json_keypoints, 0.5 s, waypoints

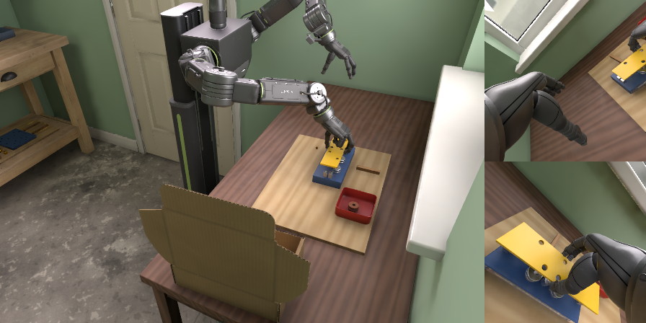R 596 -213 94, 0 0 -100, 100 1 0, 46, tips 13 9 105, 20 67 105, 5 67 105, -8 36 47, -18 35 43. L 517 17 245, 0 0 -100, -100 0 0, 81, tips 13 10 103, 18 -89 104, 3 -90 105, -11 -90 102, -24 -88 86. Base. Camera 771 -1215 770, -37 71 -60, 90 44 -3
{"right": {"points": [595.6, -213.6, 214.2, 562.5, -213.8, 94.2, 628.6, -213.0, 94.2], "thumb": [12.8, 8.5, 104.8], "index": [19.6, 67.2, 105.2], "middle": [5.4, 67.2, 105.2], "ring": [-8.2, 35.8, 46.6], "little": [-18.4, 35.1, 42.6]}, "left": {"points": [516.8, 16.5, 364.6, 466.2, 16.6, 244.7, 566.8, 16.7, 244.5], "thumb": [12.6, 10.3, 103.3], "index": [17.7, -89.1, 104.2], "middle": [3.4, -89.6, 105.2], "ring": [-10.5, -90.1, 102.1], "little": [-23.7, -87.9, 85.7]}, "base": [0.0, 0.0, 0.000]}

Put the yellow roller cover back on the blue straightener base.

{"right": {"points": [596.8, -214.2, 202.8, 570.4, -213.8, 82.9, 621.8, -213.2, 82.6], "thumb": [14.8, 39.4, 97.7], "index": [18.9, 50.9, 102.2], "middle": [4.9, 50.8, 100.9], "ring": [-8.2, 36.0, 46.3], "little": [-18.1, 35.1, 42.6]}, "left": {"points": [516.8, 16.5, 364.5, 466.4, 16.6, 244.6, 567.0, 16.7, 244.5]}, "base": [0.2, -0.1, 0.000]}
